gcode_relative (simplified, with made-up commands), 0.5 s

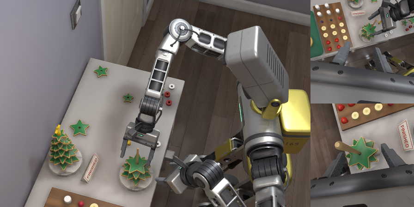R 465 105 138, 20 53 -82, 94 -34 0, 86. L 375 258 358, 43 -38 -82, -66 -75 0, 55. Base. Camera 483 806 1564, -5 -55 -84, -100 0 6

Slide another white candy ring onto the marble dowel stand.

T1 G91 G1 X-1.2 Y-2.8 Z1.4 A0.0 B0.0 C0.0 S46.0
